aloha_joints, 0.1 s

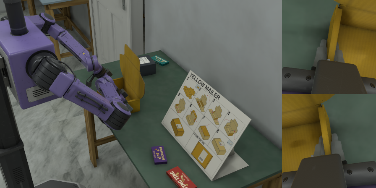R joints 45 32 96 105 -137 -95 118, 483 -77 35, 56 -7 -83, -16 -99 -2, 14. L joints 70 45 71 105 -133 -59 95, 516 150 25, 51 -9 -86, -16 -99 1, 13. Torso joints 788. Base. Camera -231 -1333 1091, 44 70 -56, 84 -54 -1
[1.223, 0.779, 1.233, 1.825, -2.328, -1.036, 1.657, 0.14, 0.789, 0.552, 1.668, 1.834, -2.398, -1.655, 2.063, 0.15, 0.788, 0.000, 0.000, 0.000]

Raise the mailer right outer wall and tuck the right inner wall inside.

[1.209, 0.778, 1.234, 1.813, -2.364, -1.012, 1.669, 0.06, 0.787, 0.555, 1.658, 1.817, -2.416, -1.609, 2.052, 0.12, 0.787, 0.000, 0.000, 0.000]
